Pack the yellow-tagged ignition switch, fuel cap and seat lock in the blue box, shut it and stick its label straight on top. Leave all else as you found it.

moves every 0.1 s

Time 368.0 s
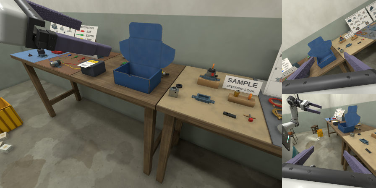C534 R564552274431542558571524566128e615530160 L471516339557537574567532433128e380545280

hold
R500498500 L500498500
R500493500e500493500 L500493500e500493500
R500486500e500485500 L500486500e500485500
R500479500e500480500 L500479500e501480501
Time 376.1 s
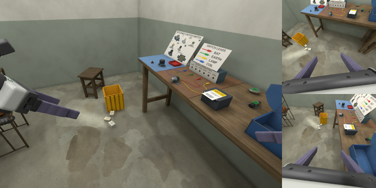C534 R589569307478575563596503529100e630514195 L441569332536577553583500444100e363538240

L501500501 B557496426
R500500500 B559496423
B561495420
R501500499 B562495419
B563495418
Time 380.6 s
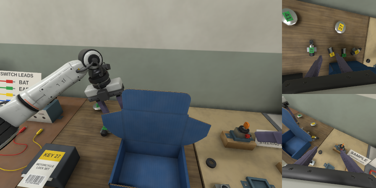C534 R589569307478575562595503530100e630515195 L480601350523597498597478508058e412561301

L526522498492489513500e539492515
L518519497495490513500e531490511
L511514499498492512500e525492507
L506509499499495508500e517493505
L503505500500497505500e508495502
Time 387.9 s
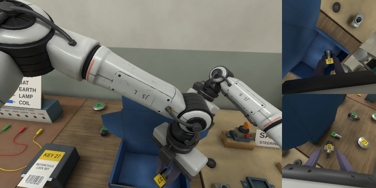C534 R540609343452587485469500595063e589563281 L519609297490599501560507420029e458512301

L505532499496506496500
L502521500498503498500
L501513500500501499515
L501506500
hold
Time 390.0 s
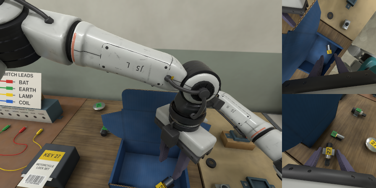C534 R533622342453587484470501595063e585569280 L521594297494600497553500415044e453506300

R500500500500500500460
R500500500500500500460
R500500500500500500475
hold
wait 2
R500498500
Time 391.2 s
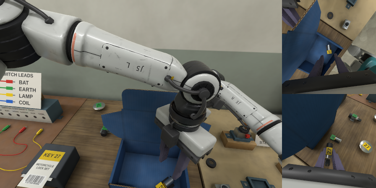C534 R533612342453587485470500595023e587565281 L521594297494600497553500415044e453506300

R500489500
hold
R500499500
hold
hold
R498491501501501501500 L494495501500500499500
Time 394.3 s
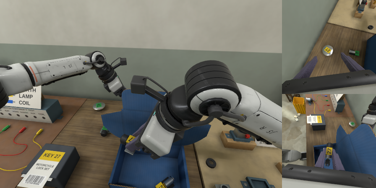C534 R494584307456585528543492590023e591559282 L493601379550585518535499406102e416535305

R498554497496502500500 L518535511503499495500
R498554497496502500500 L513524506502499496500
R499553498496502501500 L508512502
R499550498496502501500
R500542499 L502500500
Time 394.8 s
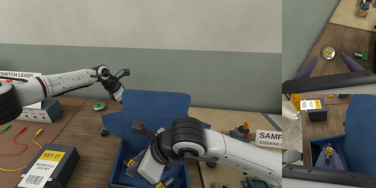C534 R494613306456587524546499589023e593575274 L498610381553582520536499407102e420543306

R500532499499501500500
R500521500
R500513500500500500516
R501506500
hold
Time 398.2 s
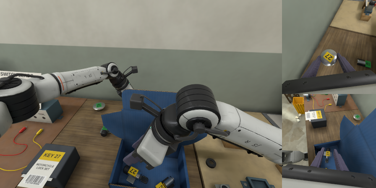C534 R494592306456587523547500588039e591565280 L505609385553582521537500407069e430542308

L500497500
hold
hold
hold
R507496499500501500500 L496493496
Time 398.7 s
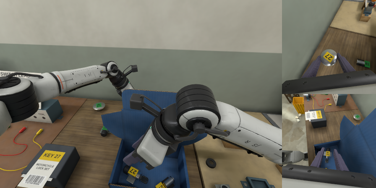C534 R494592306456587523547500588039e591565279 L505607385553582521536500407069e430542308

R516492497499503500500 L491486491499499499500
R529485496499505501500e521498490 L483475485498498499500
R540480496499507501500 L477468478497497499500
R547479497498509501500 L474463473497497499500
R549478498498511501500 L473462470496497499500
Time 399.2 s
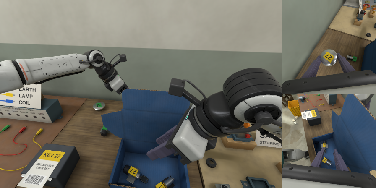C534 R514583304457586527558503581039e604563273 L494591374554582521541496409069e413533303

R552479501498512501500 L473462469495496499500
R553480503499513501500 L473463468495496498500
R553482505500514501500 L474464465495495498500
R553484506500515501500 L475465463495495499500
R555487506501516501500 L477467460494494499500e471485472
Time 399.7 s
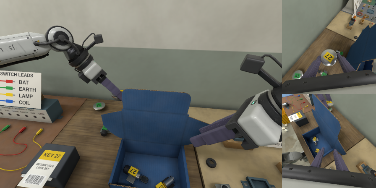C534 R543573307463585537577505564039e622557256 L480572356554582519550488414069e393524291

R556489506502516501500 L479470458494493499500
R556491506503516501500 L483473455494493499500
R556494507504516501500 L487477452494492500500
R554497506505515501500 L494484450494490501500
R551498505505513500500 L503492450494490501500
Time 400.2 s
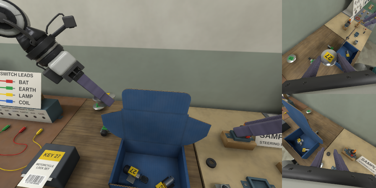C534 R573569310474581553592504539039e635552229 L474560330551584520563479425069e380520276

R539499503504510499500 L513504453495490502500
R525500502502507499500 L522514459497489503500e503488499
R512501501 L529524468499489503500e513483509
R504500501 L534530476500491503500e524480520
L535535484501492503500
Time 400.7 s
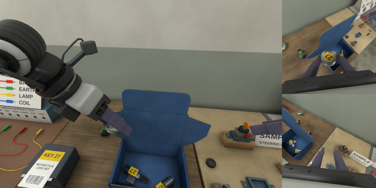C534 R582569311479580557595502531039e637547217 L488572312541587527577482439069e384513278

L535537490503491503500
L534540496504491504500
L532542500504491504500
L530544504505491503500e562502533
R500500500 L526546507507490502500e564511530
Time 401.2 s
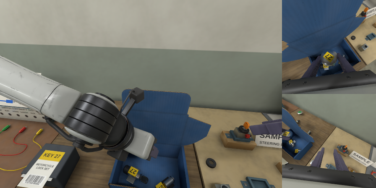C534 R582569310480580557595502531039e637547218 L505595311529587540588493453069e414507296

L520547508508489502500e562521526
L516546507508488502500
L510542505506490502500
L505535504505493501500
L501525503503496500500e517520505
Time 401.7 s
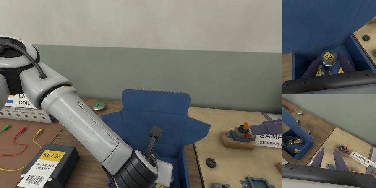C534 R582569310480580557595502531039e637547218 L511618314518582554595500468069e441522307

L500516501501498500516e510511502
L499508500
hold
hold
hold
hold
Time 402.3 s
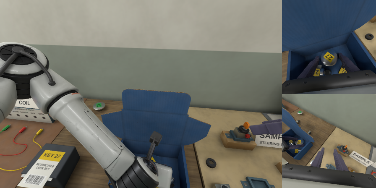C534 R582569311480580557595502531039e637547217 L511621314518582555595500469085e444525307

L500488500
L500475500
L500460500e489471492
L500450500e486465489
L500447500e484465487
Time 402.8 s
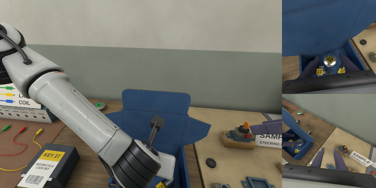C534 R582569311479580557595502531039e637547217 L511605314518582555595500469085e439514304

L500451500e485470486
L500465500
L500481500
L500492501
hold
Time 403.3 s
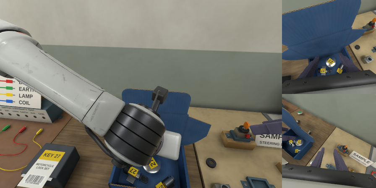C534 R582569310480580557595502531039e637547218 L511588314518582554595500469085e433504300

hold
hold
B496500500
B485500500
B469500500
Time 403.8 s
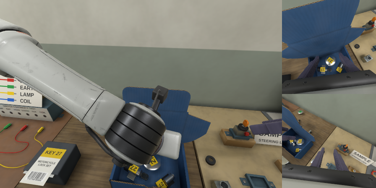C534 R582569310479580556595502531039e637547218 L511589314517582554595500469085e434504300

B455500501
B447500501
B445500500
B449500500
B458500501
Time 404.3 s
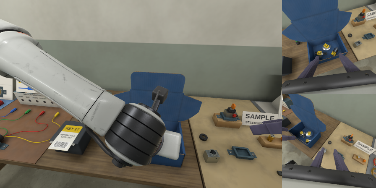C534 R582569311480580557595502531039e637547220 L511588314518582555595500469085e434505303

B471500501
B487500500
hold
hold
hold
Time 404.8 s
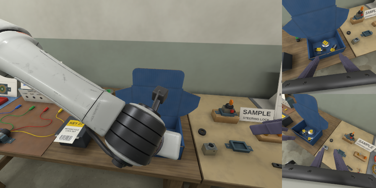C534 R582569310480580557595502531039e637547217 L511588314518582555595500469085e433504299

hold
hold
hold
R494501505500497500500 L499496502500503501500
R488501511499494499500 L497491505499506503500
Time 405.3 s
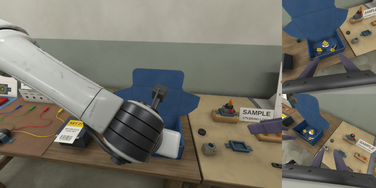C534 R580569312478580556594502534039e636548219 L511587315518582554594501466085e432504300

R480501521499489498500 L494485510498510504500
R473501529499485497500 L493479515498514505500
R470500533498483496500 L490477518498516506500
R471499535498482495500 L488477518498518506494
R475497535499482494500 L487478520498519505500
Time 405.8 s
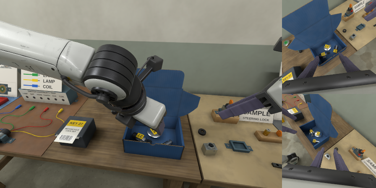C534 R566569329468584544579498561039e627556248 L506576323524586545580509441085e418503296

R479496534499483494500 L485479521498519504487
R484495533499483494500 L484482522498518504500
R489495532499482493500 L483483523498519504492
R494496530499482493500 L481485525498519504500
R496497527498483494500 L479487527498519503491
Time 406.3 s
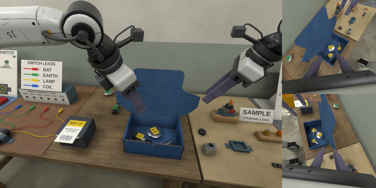C534 R560567346466589529553493584039e612550269 L496566336531590531554510416055e404509293

R499499523498483494500 L478490528498519503500
R501502520497483493500 L477492530498519504490
R502506517496484493500 L476495532498518504500
R501509513495485493500 L475498533498518504495e509505508
R501511508495486494500 L475502534497519505500
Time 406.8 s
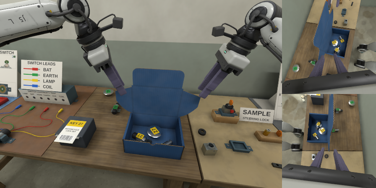C534 R559570355470595511524496597039e597540281 L483563354533593515521508403040e404515295

R501511505495489495500 L477505534497519505500
R501509502496493496500 L480512531497518505500
R500505501498496497500 L484517526497517506500
R500502500 L490519518497514505500
L496518511498511504500
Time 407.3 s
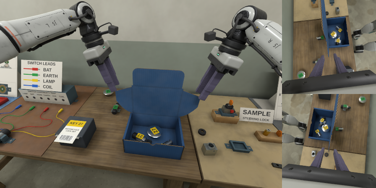C534 R560573356475597503514500599039e589536285 L475570366528596499492501400040e419520303

L498512505499506503500
hold
hold
L500499501
hold
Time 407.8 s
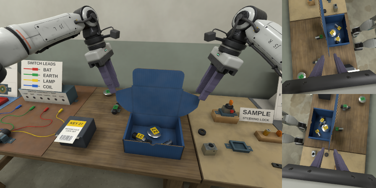C534 R560573356475597503514500599039e589536285 L474573368526597496486500401040e423521305

hold
R498506500 L501506500
R496513501500500500495 L503514499500501500495
R495522502 L506522499
R493526502 L507526500500500500494
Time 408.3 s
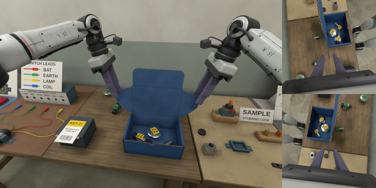C534 R558580356475597503514500599034e589539285 L476580367525597496486500401034e423524305

R494521501500500501500 L506522500
R497513501 L503513500
R499506500 L502505499
hold
L500500500
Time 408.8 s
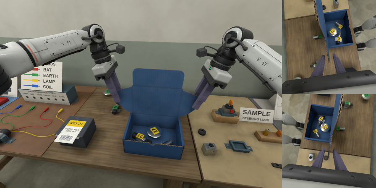C534 R556585356474596503514500599034e590543284 L478585367525597496486500401034e422527306

R500499500500500500465 L500500501500500500466
hold
hold
hold
hold
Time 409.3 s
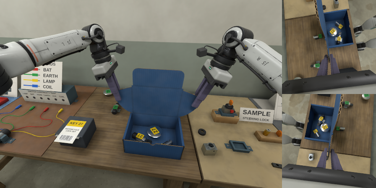C534 R556585356474596503514500599005e590543284 L478585368525597496486500401002e423527306

hold
L500500499
R499500499500503500500 L500500498500497500500
R499500497500507500500 L500500496500493500500
R498500494501513500500 L500500493500488500500
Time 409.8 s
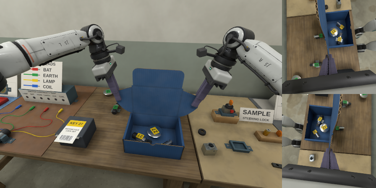C534 R556585356474596505519500598002e591544284 L477585367526597498491500400002e420526305

R497500492500517500500 L500500491500484500500
R496500492500518500500 L501500491500482500500
R496500492499519500500 L502500491499481500500
R495500491499519500500 L503500491499481500500e489491493
R494500492499519500500 L503500491499481500500
